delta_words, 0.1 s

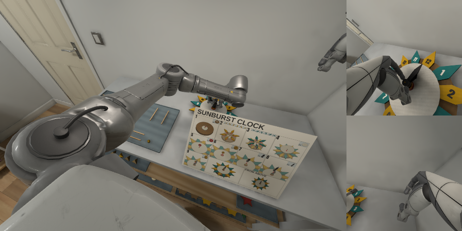R 511 221 420, -11 99 9, 66 0 75, 17, tips 16 28 122, 18 74 124, 7 47 80, -11 44 72. L 261 564 588, 8 100 -3, 67 -7 -74, 12, tips 16 -31 122, 18 -70 123, 7 -47 75, -11 -45 67. Base. Head 35 48. Camera 1485, 0 75 66, 100 0 0

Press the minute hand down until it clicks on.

R right 0 open 1t500501500i500499500m500501500r500500500 L left 1 up 6 away 1 tipleft 2 open 1t500500500i500500500m500500504r501502504 B500500500 E500500
